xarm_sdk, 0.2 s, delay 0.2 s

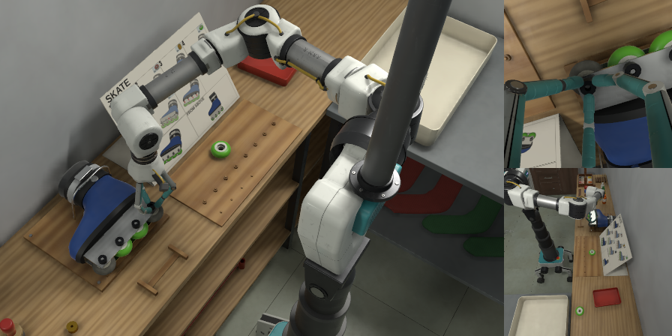R 496 27 100, 0 0 -100, 77 64 0, 16, tips 0 -13 199, 12 6 200, -13 9 199. Base. Camera -178 689 1487, 30 -52 -80, -84 -55 4
arm.set_servo_cartesian([495.8, 26.8, 100.4, 179.7, 0.0, 129.8])
arm.set_gripper_position(76)
arm.move_thumb(0.0, -13.3, 198.6)
arm.move_index(12.3, 5.7, 199.6)
arm.move_middle(-13.0, 9.1, 199.2)
base.move(0.0, 0.0, 0.0)

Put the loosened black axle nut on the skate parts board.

arm.set_servo_cartesian([495.9, 27.1, 112.9, 179.7, -0.1, 137.3])
arm.set_gripper_position(4)
arm.move_thumb(0.0, -7.3, 196.6)
arm.move_index(1.2, 2.7, 195.6)
arm.move_middle(-3.0, 4.1, 196.2)
